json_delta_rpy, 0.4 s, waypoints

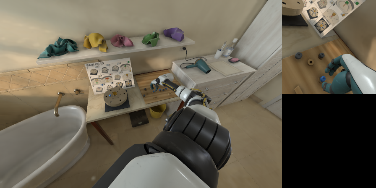R 397 -631 896, 1 0 -100, 99 -12 1, 25, tips 15 27 125, 23 67 126, 6 67 125, -10 40 66, -21 39 60. Base. Head -47 48. Camera 43 -65 1558, 46 -49 -74, -73 -68 0

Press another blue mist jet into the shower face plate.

{"arm": {"position": {"x": 1.5, "y": 1.4, "z": -24.0}, "rotation": {"roll": 0.1, "pitch": 0.0, "yaw": 0.0}, "grip": 0.00, "thumb": {"thumb_x": 0.1, "thumb_y": 11.1, "thumb_z": 0.0}, "index": {"index_x": 0.0, "index_y": -10.5, "index_z": 0.0}, "middle": {"middle_x": 0.0, "middle_y": -8.7, "middle_z": 0.0}, "ring": {"ring_x": 0.0, "ring_y": 0.0, "ring_z": 0.2}, "little": {"little_x": 0.0, "little_y": 0.5, "little_z": 0.2}}, "base": {"forward": 0.0, "left": 0.2, "turn_left": 0.1}, "head": {"pan": 0.5, "tilt": 0.2}}
